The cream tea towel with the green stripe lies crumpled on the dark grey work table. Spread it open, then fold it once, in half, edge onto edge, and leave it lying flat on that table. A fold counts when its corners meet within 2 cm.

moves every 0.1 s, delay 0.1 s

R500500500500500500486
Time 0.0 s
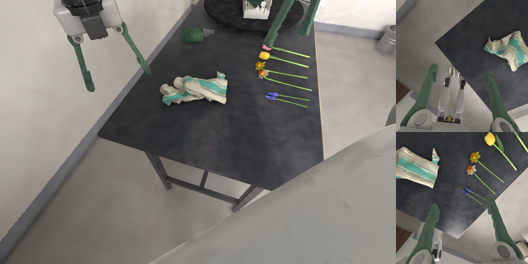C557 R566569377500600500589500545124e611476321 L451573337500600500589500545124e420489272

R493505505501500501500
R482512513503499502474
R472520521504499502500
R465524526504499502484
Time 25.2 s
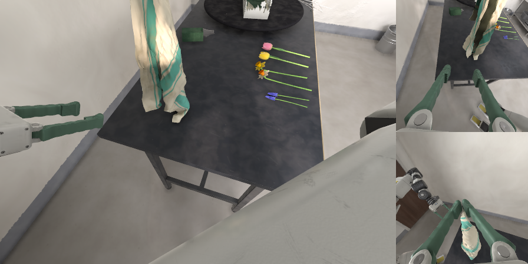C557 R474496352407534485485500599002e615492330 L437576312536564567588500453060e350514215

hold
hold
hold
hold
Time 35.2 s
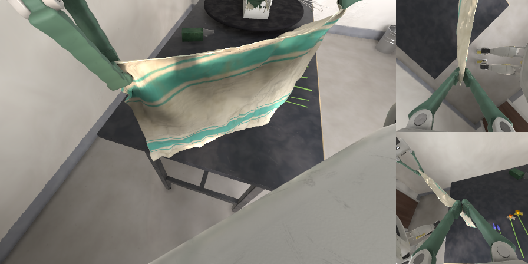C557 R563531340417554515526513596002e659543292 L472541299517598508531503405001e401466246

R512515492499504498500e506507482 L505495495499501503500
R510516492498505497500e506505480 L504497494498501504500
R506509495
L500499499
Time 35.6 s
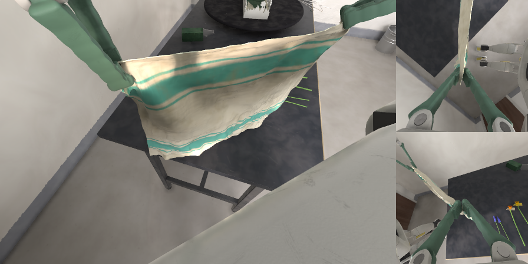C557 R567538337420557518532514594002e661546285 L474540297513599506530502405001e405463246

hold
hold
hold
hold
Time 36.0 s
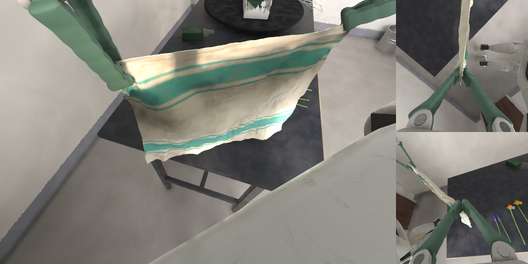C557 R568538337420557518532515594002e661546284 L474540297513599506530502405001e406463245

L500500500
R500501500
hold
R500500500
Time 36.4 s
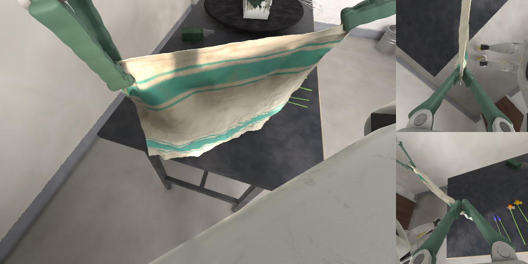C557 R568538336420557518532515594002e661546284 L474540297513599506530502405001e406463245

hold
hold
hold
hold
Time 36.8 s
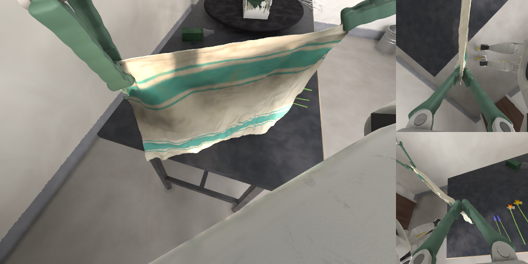C557 R568538337420557518532515594002e661546284 L474540297513599506530502405001e406463246

hold
hold
hold
hold
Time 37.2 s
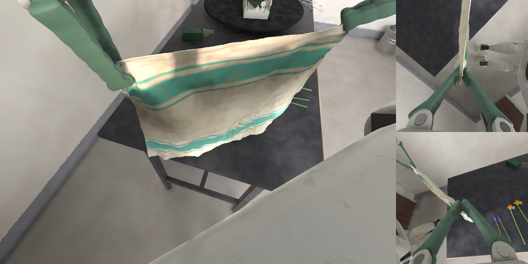C557 R568538337420557518532515594002e661546284 L474540297513599506530502405001e406463246

hold
hold
hold
hold
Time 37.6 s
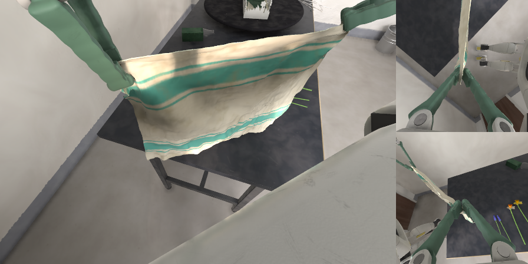C557 R568538337420557518532515594002e661546284 L474540297513599506530502405001e406463246

hold
hold
hold
hold
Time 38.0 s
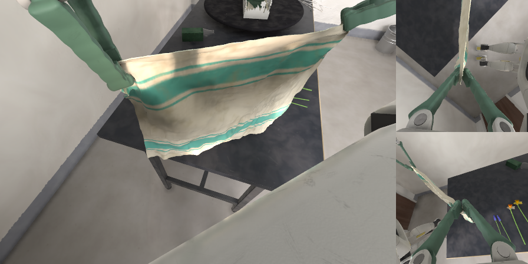C557 R568538337420557518532515594002e661546284 L474540297513599506530502405001e406463246

hold
hold
hold
hold
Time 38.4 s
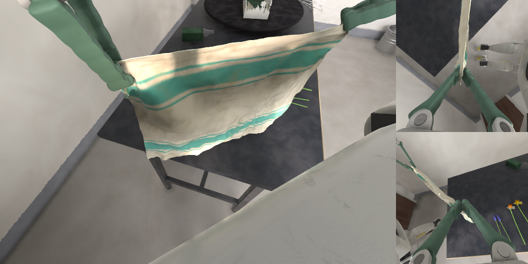C557 R568538337420557518532515594002e661546284 L474540297513599506530502405001e406463246

hold
hold
hold
hold
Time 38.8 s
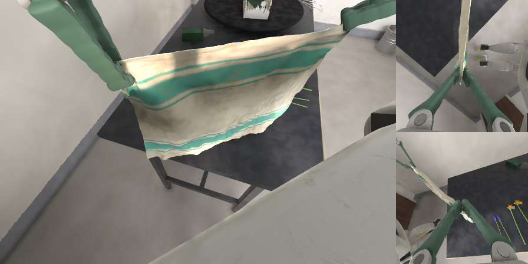C557 R568538337420557518532515594002e661546284 L474540297513599506530502405001e406463246

hold
hold
hold
hold
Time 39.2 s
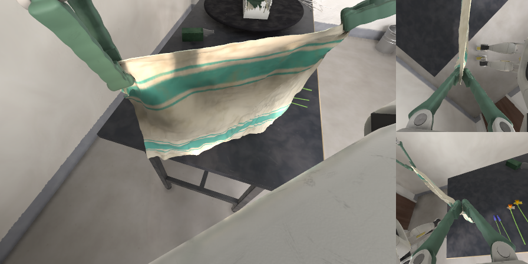C557 R568538337420557518532515594002e661546284 L474540297513599506530502405001e406463246

R500502502500501500500 L500502501501501501500
R498511510499505499500e502499495 L498511509502503502500
R496522518497509498500 L495521519504506503500
R494530526496510497500 L493530526505507503500
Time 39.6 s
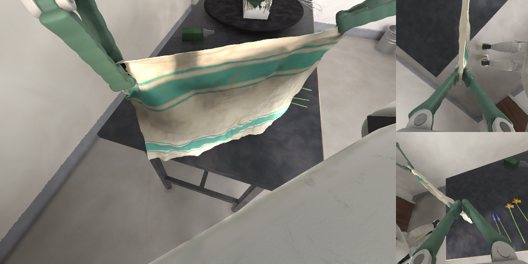C557 R567541339422559521536515592002e661546283 L473543299511599507527504404001e406463247

R493533531496511497500 L491533531506507503500
R491533533496513497500 L489533533507508504500
R489532534495516496500 L487531534508510505500
R487531536495517496500 L486530536509511505500e504511512
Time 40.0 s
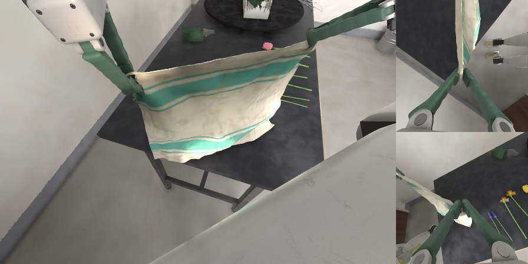C557 R564555352429564529552520583002e661545284 L469556312507599514515513402001e407469253

R486531538495517496500 L484530538509510505500
R486532539495516496500 L484530539509510505500
R486532539495516496500 L484531539509510505500
R486533538495516496500 L485532539509510505500
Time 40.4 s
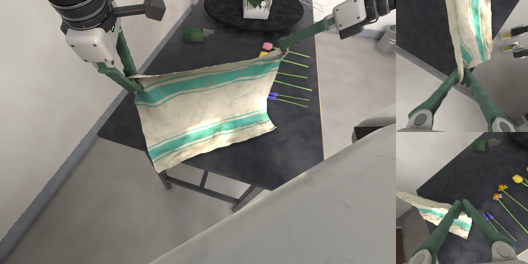C557 R558568368441571538570522567002e658538294 L463569328502597525498525403001e408475259

R487533537495516495500 L485532538509510505500e502518514
R487533537495516495500 L485533537508510505500e503518514
R487533536495516496500 L485532537508510505500
R488533535495516496500e470485538 L486532536509510505500
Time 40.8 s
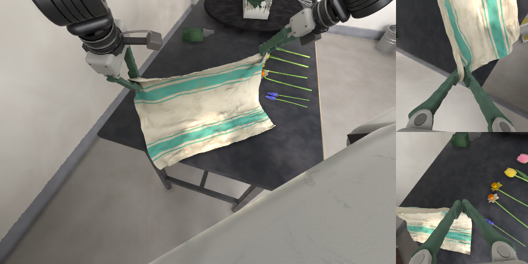C557 R552583384455578544585522548002e650528309 L456584344500594535482534408001e409483265

R488532533496515496500e467489537 L487531534509510505500
R488531531496514497500e467493534 L488530531508509505500
R489529529496513497500 L488528529507508504500
R491529527496512497500 L489528527506508504500
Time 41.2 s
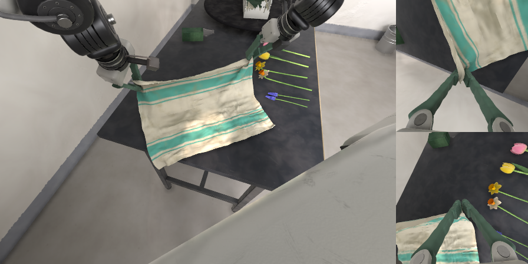C557 R547596397469583546594520527002e637523324 L451597358499589545467542415001e410493271

R491527525497511497500 L490527527506508503500
R491525525497511497500 L490524526507507503500
R491523525497511497500 L490522526507507503500
R489521527497509497500 L489521528505506503500e499528508
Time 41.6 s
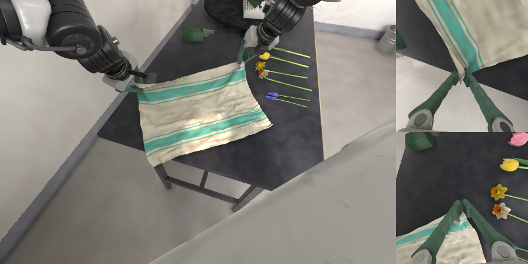C557 R543608408480587545598517510002e622522335 L447608369500585552456547423001e409503275

R488521529498507498500 L488521530503504502500e502531509
R488520530498505499500e480503511 L488519531503503502500e501534508
R489518528499505499500e467510514 L489517529504504502500e500535507
R492514523499505498500 L491514523504504502500e499531505
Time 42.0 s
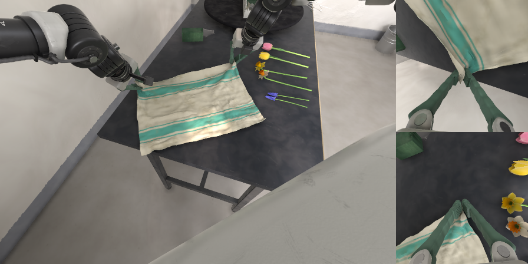C557 R538618422487589544599515499002e603524345 L441618383500583556448548429001e410520279

R494509515499505498500 L494509516503503501500e500521503
R497503508499503499500 L496504508502502501500
hold
hold
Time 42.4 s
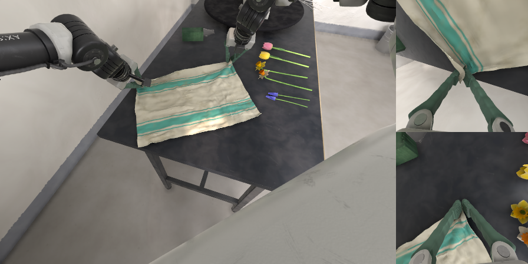C557 R536620426491590543599513494002e596526347 L439620387501581559445550433001e410525280

hold
hold
R499500500 L500500500
hold
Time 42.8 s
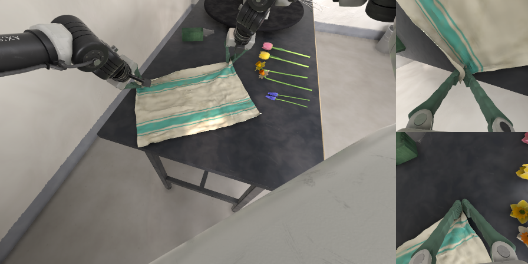C557 R536620426491590543599513494002e596526347 L439620387501581559446550433001e410525280

hold
hold
hold
hold
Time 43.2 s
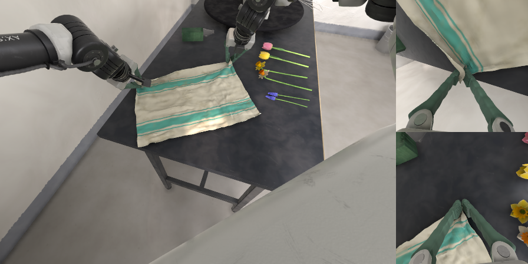C557 R536620426491590543599513494002e596526347 L439620387501581559446550433001e410525280

hold
hold
hold
hold
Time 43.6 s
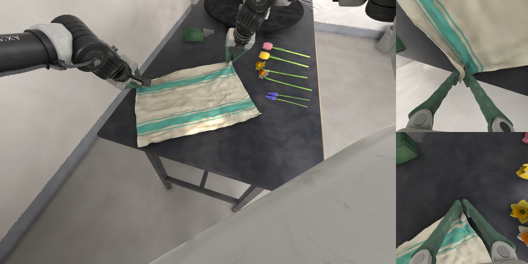C557 R536620426491590543599513494002e596526347 L439620387501581559446550433001e410525280

hold
hold
hold
hold
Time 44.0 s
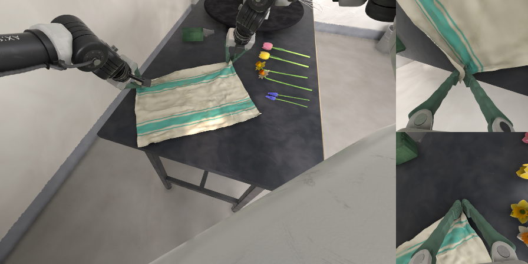C557 R536620426491590543599513494002e596526347 L439620387501581559446550433001e410525280

hold
hold
hold
hold
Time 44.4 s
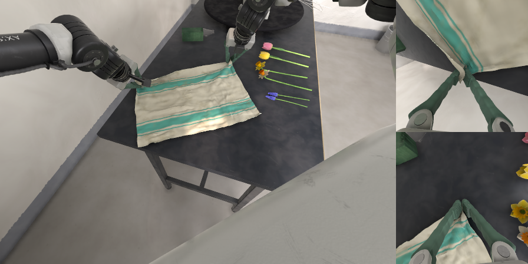C557 R536620426491590543599513494002e596526347 L439620387501581559446550433001e410525280

hold
hold
hold
hold
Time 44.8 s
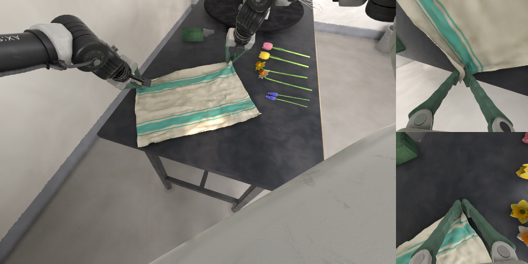C557 R536620426491590543599513494002e596526347 L439620387501581559446550433001e410525280

hold
hold
hold
hold
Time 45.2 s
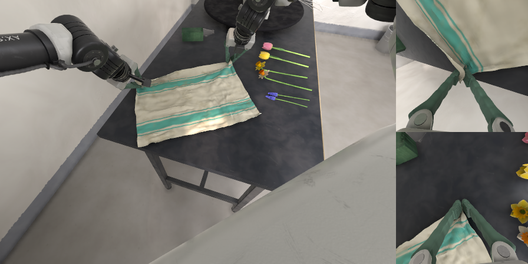C557 R536620426491590543599513494002e596526347 L439620387501581559446550433001e410525280

hold
hold
hold
hold
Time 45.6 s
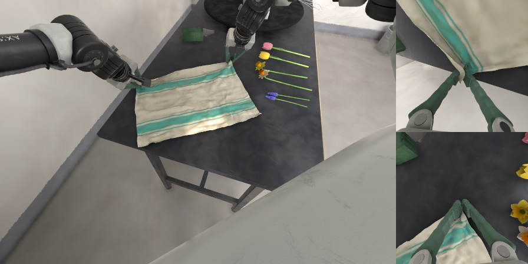C557 R536620426491590543599513494002e596526347 L439620387501581559446550433001e410525280

hold
hold
hold
hold
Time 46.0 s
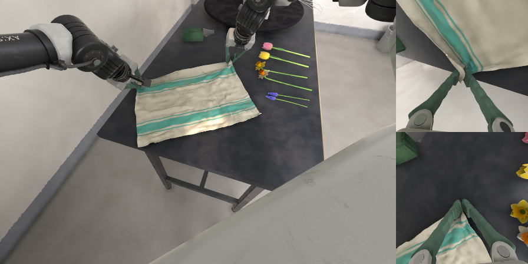C557 R536620426491590543599513494002e596526347 L439620387501581559445550433001e410525280

hold
hold
hold
hold
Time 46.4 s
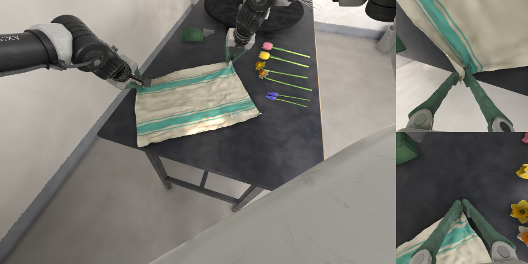C557 R536620426491590543599513494002e596526347 L439620387501581559445550433001e410525280

hold
hold
hold
hold
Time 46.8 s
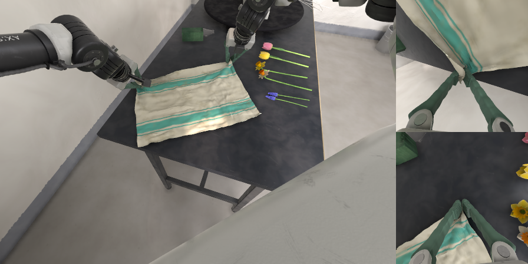C557 R536620426491590543599513494002e596526347 L439620387501581559445550433001e410525280

hold
hold
hold
hold
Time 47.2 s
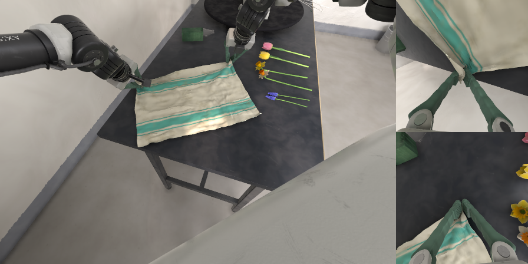C557 R536620426491590543599513494002e596526347 L439620387501581559445550433001e410525280

hold
hold
hold
hold
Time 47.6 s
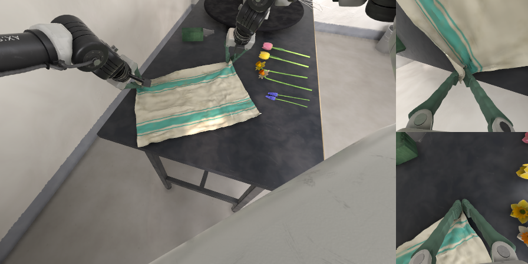C557 R536620426491590543599513494002e596526347 L439620387501581559445550433001e410525280

R500500500500500500528 L500500500500499500528
hold
L500500500500500500500
hold
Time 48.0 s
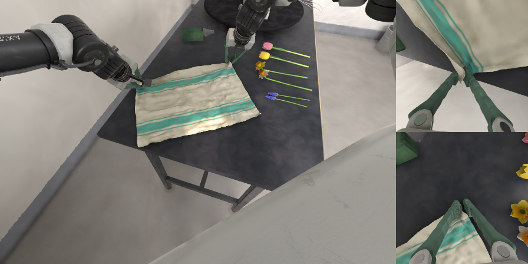C557 R536620426491590543599513494016e596526347 L440620387501581559446550432006e410525280

hold
hold
R501497501 L499497500
R504489503 L497490500
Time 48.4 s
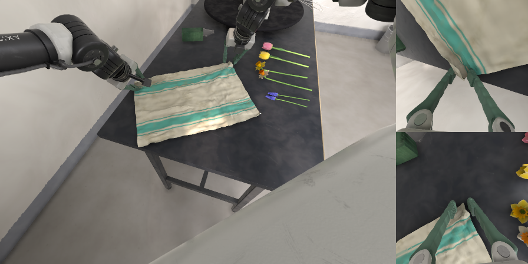C557 R536620426491590543599513494030e596526347 L439619387501581559446550432029e410525280

R506480505 L494481500
R506475505 L492474499
R505474501500497499505 L493474496499496499505
R504479492497489497500 L496479490495486495500
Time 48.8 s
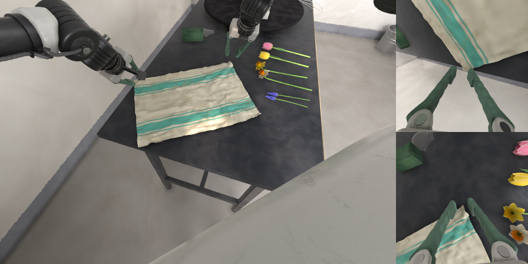C557 R538611428491590543599513495030e597522347 L437611387501581559446550432029e408520278

R504483482495482495509 L501483482492477493509
R507486470494480494500 L506485473492474492500
R509487459494479494507 L510487464492473492505
R510488451494479494500 L512489457491473492500e507485499
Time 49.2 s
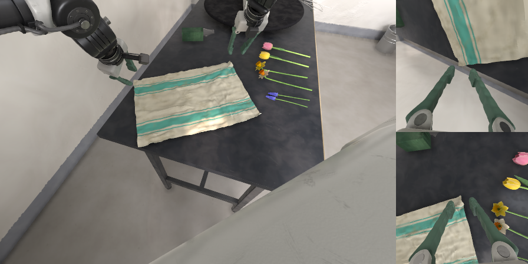C557 R541604416487594533597505523044e604515343 L438603376491587548481546413043e409514278

R511490449494479494504e524493488 L514491455491473492505e508486500
R511494451494479493500e520493489 L514494456491473491500e507492501
R511499452494480493500e515489490 L514499457490473491500e508492500
R509501454494482494500e513486489 L512501459491475492500e506485499
